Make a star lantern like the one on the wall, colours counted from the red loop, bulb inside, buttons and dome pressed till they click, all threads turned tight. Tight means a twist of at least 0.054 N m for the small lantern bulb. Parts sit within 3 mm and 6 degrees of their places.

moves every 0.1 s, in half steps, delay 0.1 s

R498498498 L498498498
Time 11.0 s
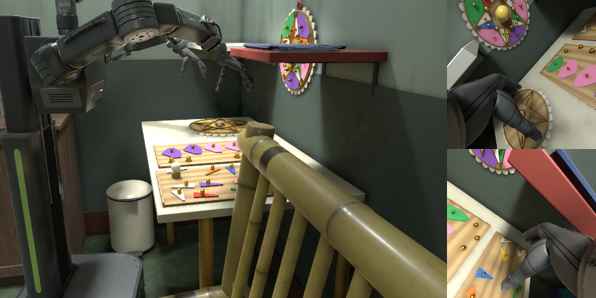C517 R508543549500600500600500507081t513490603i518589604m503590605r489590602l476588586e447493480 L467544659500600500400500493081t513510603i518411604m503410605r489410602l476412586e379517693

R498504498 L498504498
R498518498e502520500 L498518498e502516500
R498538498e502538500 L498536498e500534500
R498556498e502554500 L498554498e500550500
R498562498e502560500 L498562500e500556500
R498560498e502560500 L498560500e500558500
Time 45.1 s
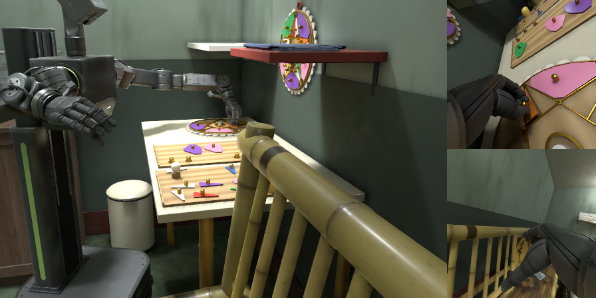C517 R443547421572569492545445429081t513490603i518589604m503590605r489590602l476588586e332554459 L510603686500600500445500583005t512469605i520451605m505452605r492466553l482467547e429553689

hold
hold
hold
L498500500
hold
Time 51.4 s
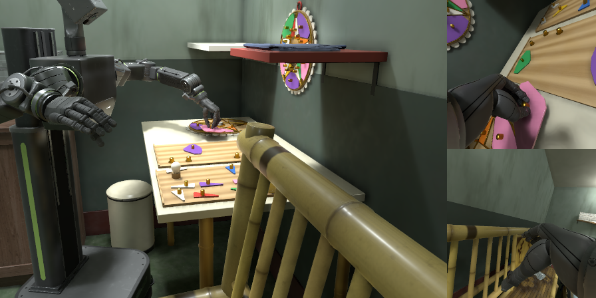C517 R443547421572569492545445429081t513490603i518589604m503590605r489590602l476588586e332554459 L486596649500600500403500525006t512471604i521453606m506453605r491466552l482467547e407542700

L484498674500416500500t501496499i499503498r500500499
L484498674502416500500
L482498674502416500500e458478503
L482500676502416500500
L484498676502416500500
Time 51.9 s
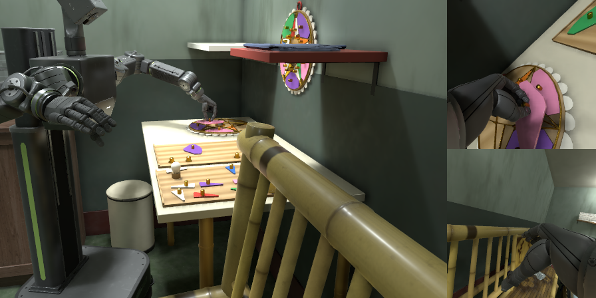C517 R443547421572569492545445429081t513490603i518589604m503590605r489590602l476588586e332554459 L484596683500600499405500469006t513471604i520453605m506453605r491466552l482467547e393533703

L484500674502418500500
L484500666502420500500
L486500652502426500500
L489500618502442500500
L492502582502460500500
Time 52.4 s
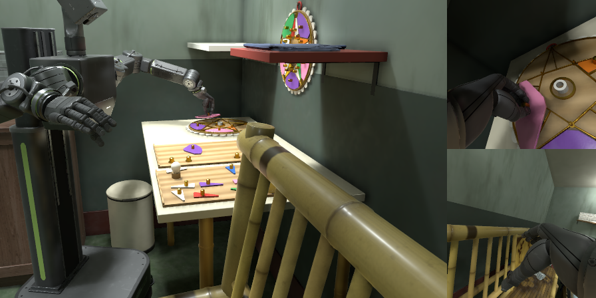C517 R443547421572569492545445429081t513490603i518589604m503590605r489590602l476588586e332554459 L481596716500600499434500425006t513471604i520453605m506453605r491466552l482467547e391532703

L495508546
L497516522
L498518508500496500500
L500516502500498500500
L500510500
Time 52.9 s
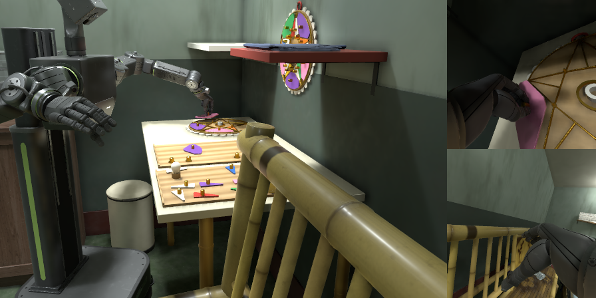C517 R443547421572569492545445429081t513490603i518589604m503590605r489590602l476588586e332554459 L480598724500600500445500417006t513471604i520453605m506453605r491466552l482467547e393534703

hold
L498502498
hold
L498500500
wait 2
L498508498500498502500
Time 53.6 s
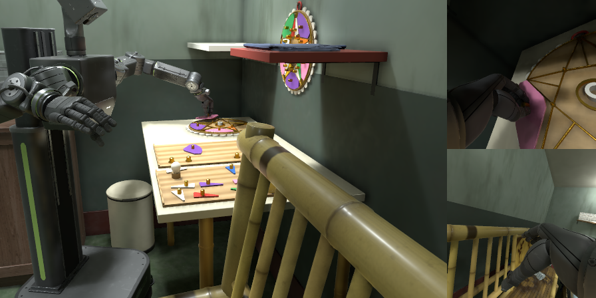C517 R443547421572569492545445429081t513490603i518589604m503590605r489590602l476588586e332554459 L480599724500600500445500416006t513471604i520453605m506453605r491466552l482467547e394534703

L496516498
L494522498
L496524498
L496520498
L498516498
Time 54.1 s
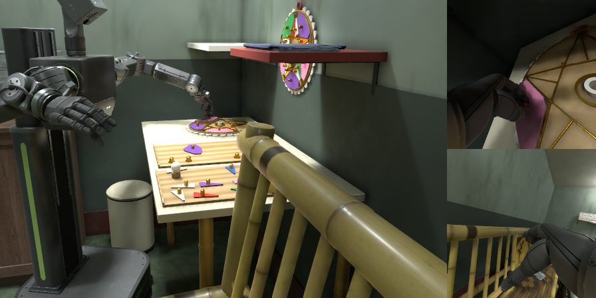C517 R443547421572569492545445429081t513490603i518589604m503590605r489590602l476588586e332554459 L479603724499600500446500416006t513471604i520453605m506453605r491466552l482467547e395535703

hold
L500506500t502495499m500502500
hold
hold
hold
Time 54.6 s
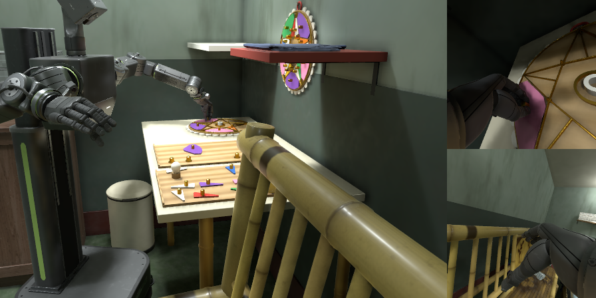C517 R443547421572569492545445429081t513490603i518589604m503590605r489590602l476588586e332554459 L479604724499600500446500416005t513471605i520453605m506453606r491466552l482467547e395535703

L498500498t500498500i499502500m500501500
Lt499500500i500499500m500499500
Lt500501500
L500500500t500502500i500499500m500498500
L500498500t500503500i500498500m500498500
L500496500t500503500i500497500m500497500
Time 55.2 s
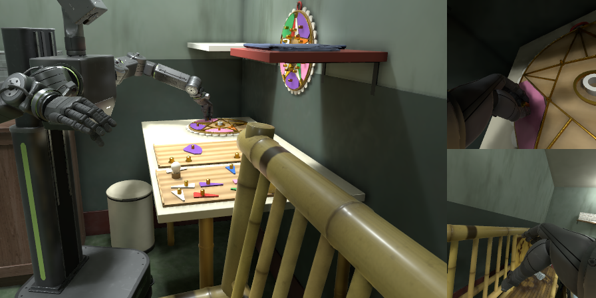C517 R443547421572569492545445429081t513490603i518589604m503590605r489590602l476588586e332554459 L479604724499600500446500416009t513472605i520451606m506451605r491466552l482467547e395535703

L498488500t500508500i500491500m500489500r500500501l500500501
L498476498t500509500i500490500m500489500r500500502
L498462492500502500500t500507500
L497452478500506500500r500500502l500500501
L495460444500514500500l500500501
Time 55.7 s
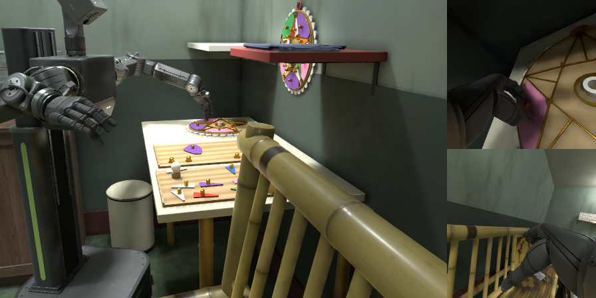C517 R443547421572569492545445429081t513490603i518589604m503590605r489590602l476588586e332554459 L479602723499600500446500416028t513481605i520441606m506440606r491466553l482467548e394534703

L492474404500524500500l500500501
L489488364500534500500r500500501l500500501
L486496338500540500500
L484500322500544500500e502508500
L484500314498546502500
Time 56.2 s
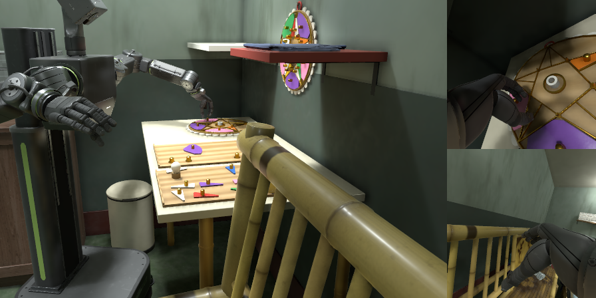C517 R443547421572569492545445429081t513490603i518589604m503590605r489590602l476588586e332554459 L478596705500600501433500426031t513482605i520440606m506439606r491466555l482467549e391532703

L484500312498548502500
L484500312498548500500
L484500312498548500500
L484500316498546500500
L486500342498540500500
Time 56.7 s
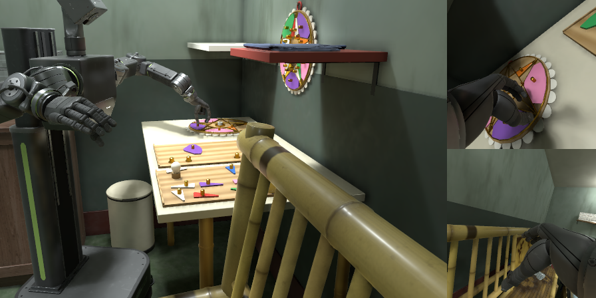C517 R443547421572569492545445429081t513490603i518589604m503590605r489590602l476588586e332554459 L475596665500600501412500453031t513482605i520440606m506439606r491466555l482467550e399538702

L487500372498532500500
L490500396498526500500
L490500406498524500500e562524481
L492500400498524500500e575500476
L492498394498526500500e591478464
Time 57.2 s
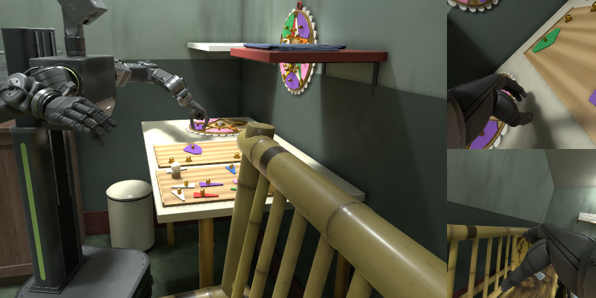C517 R443547421572569492545445429081t513490603i518589604m503590605r489590602l476588586e332554459 L473597640500600501404500472031t513482605i520440606m506439606r491466555l482467550e413545698

L491498388498528500500e601462456
L489498376500532500500e615458441
L487498358500536500500e626454419
L487504362500536500500e624450403
L487512382500530500500e604452408
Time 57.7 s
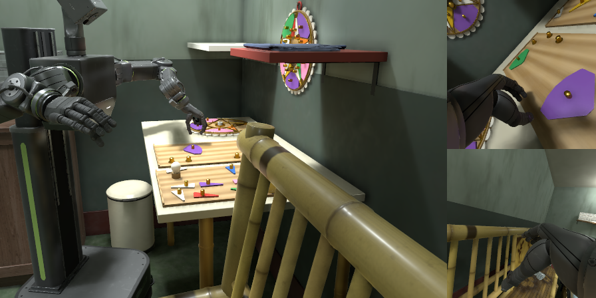C517 R443547421572569492545445429081t513490603i518589604m503590605r489590602l476588586e332554459 L472596618500600500400500491031t513482605i520440606m506439606r491466555l482467550e431539689

L490516420500522500500e570460428
L493516456e541472455
L496512482e519478478
L498508496e510482486
Le504488494
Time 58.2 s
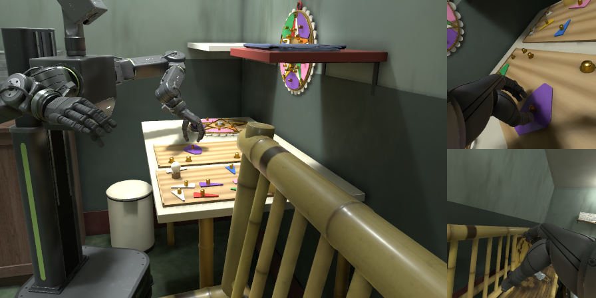C517 R443547421572569492545446429081t513490603i518589604m503590605r489590602l476588586e332554459 L470599602500600501400500505031t513482605i520440606m506439606r491466555l482467550e445532676

L500502500
hold
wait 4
L498500502
L498500504
hold
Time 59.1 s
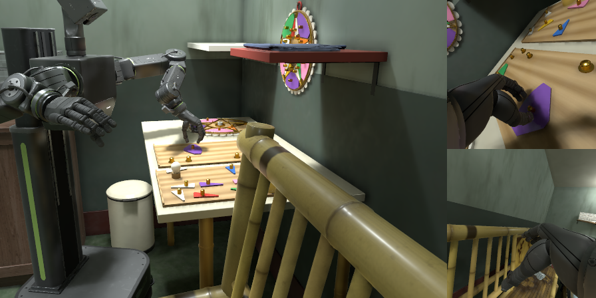C517 R443547421572569492545446429081t513490603i518589604m503590605r489590602l476588586e332554459 L470600602500600500400500505031t513482605i520440606m506439606r491466555l482467550e446530675

hold
hold
L498500502t500498500i499502500m500501500
L498508502t500494500i499506500m500506500
L498516504t500494500i500506500
L498524504t500494500i500506500m500506500
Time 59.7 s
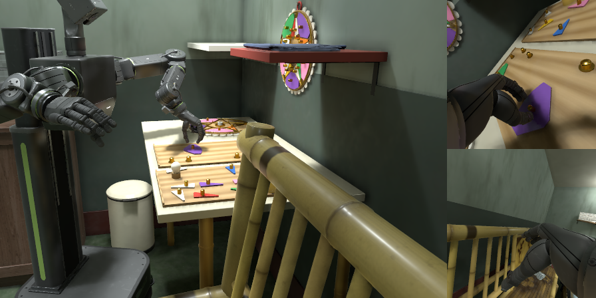C517 R443547421572569492545446429081t513490603i518589604m503590605r489590602l476588586e332554459 L470600602500600500400500505027t513480605i520442606m506441606r491466555l482467550e445531675

L498528504t500495500i500506500m500506500
L498526504t500495500i500506500m500506500
L498522502t500495500i500506500m500506500
L498512502t500494500i500506500m500506500
Lt500499500i500504500m500506500
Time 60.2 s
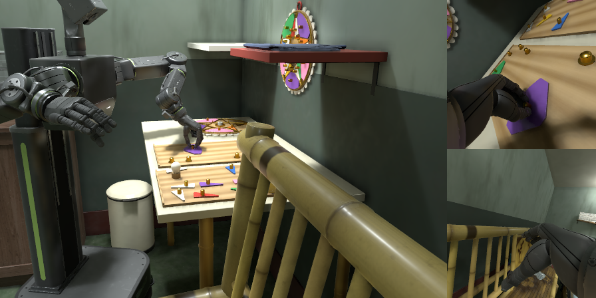C517 R443547421572569492545446429081t513490603i518589604m503590605r489590602l476588586e332554459 L470605603500600500400500505009t513472605i520451606m506450606r491466555l482467550e446534675

Li500501499m500506499
Lt500494498i499505498m499502498r500500499
Lm499500499r500500498l501500499
L498500502i499504499l501500498
L498490502r500500498
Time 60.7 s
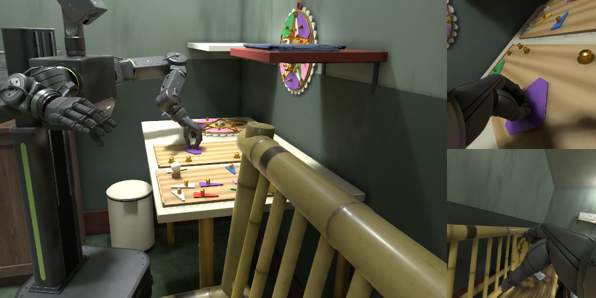C517 R443547421572569492545446429081t513490603i518589604m503590605r489590602l476588586e332554459 L470606603500600500400500505005t512471605i520453606m505454605r491466554l482467549e446534675

L500478506500502500500
L511456522498504500500e471470529
L523442545500508500500
L546446579500514500500
L563462611500520500500
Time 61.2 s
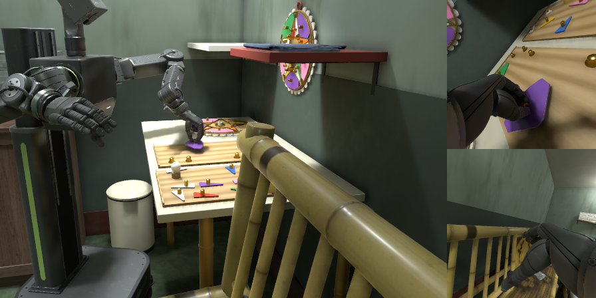C517 R443547421572569492545446429081t513490603i518589604m503590605r489590602l476588586e332554459 L473598608500600500400500509005t512471605i520453606m505454606r492466553l482467548e439530682

L575478632500524500500
L581488646498526498500
L586494650500528498500t502494498r500499499l500499499
L586498654500528498500
L586498654500528496500
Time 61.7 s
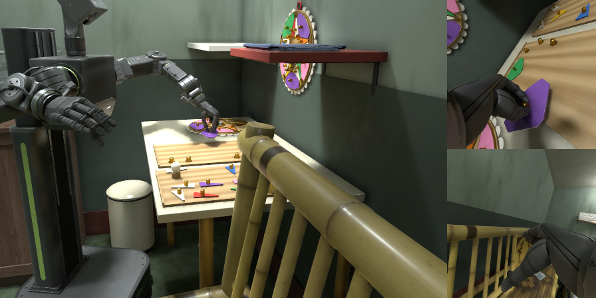C517 R443547421572569492545445429081t513490603i518589604m503590605r489590602l476588586e332554459 L489596635498600500404498527005t512470604i520453606m505454606r492465552l482466547e418534696

L586498654500528496500
L588496654500528496500
L588496652500526496500
L588496652502526496500
L586496650502526498500
